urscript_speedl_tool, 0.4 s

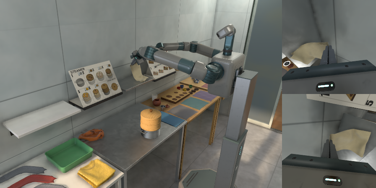R -6 594 2166, -76 61 22, 50 76 -41, 2. L -74 594 2084, -36 61 70, -50 -76 41, 2. Base. Camera 1126, 1 40 92, 100 -1 0

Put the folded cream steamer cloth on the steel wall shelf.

speedl(in_tool([0.027, 0.001, 0.085, 0.00, 0.00, 0.00]), a=5) # right
rq_move(255) # right
speedl(in_tool([0.026, -0.004, 0.083, 0.00, 0.00, 0.00]), a=5) # left
rq_move(255) # left
set_base([0.000, 0.000, 0.000])
